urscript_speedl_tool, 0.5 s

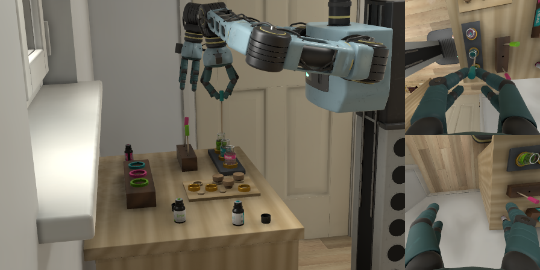R -58 320 1818, -17 99 -1, 7 0 -100, 112, tips 19 -66 131, 19 66 131, -19 66 131, -19 -66 131. L 43 314 1604, 7 100 3, -100 7 -1, 6, tips 19 11 130, 19 -12 132, -19 -24 131, -19 24 131. Base. Camera 522, -1 26 96, 100 3 0

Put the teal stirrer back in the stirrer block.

speedl(in_tool([-0.001, 0.000, 0.001, 0.00, 0.00, 0.00]), a=5) # right
rq_move(0) # right
set_thumb([0.000, 0.000, 0.000]) # right
set_index([0.000, 0.000, 0.000]) # right
set_middle([0.000, 0.000, 0.000]) # right
set_ring([0.000, 0.000, 0.000]) # right
speedl(in_tool([-0.013, 0.169, 0.069, 0.01, 0.02, 0.00]), a=5) # left
rq_move(255) # left
set_thumb([0.000, 0.000, 0.000]) # left
set_index([0.000, 0.000, 0.000]) # left
set_middle([0.000, 0.000, 0.000]) # left
set_ring([0.000, 0.000, 0.000]) # left
set_base([0.000, 0.000, 0.000])
